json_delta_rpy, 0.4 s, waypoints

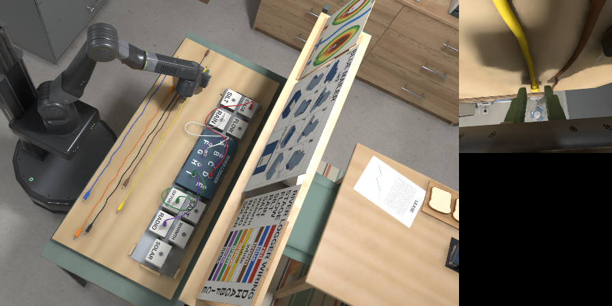R 525 429 35, 0 82 -57, -100 1 0, 26. Base. Camera 859 -644 1667, -4 43 -90, 90 41 16

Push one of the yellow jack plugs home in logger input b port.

{"arm": {"position": {"x": 0.2, "y": 0.0, "z": 0.2}, "rotation": {"roll": 0.0, "pitch": -0.4, "yaw": -0.5}, "grip": 0.00}, "base": {"forward": -0.1, "left": 0.0, "turn_left": 0.0}}
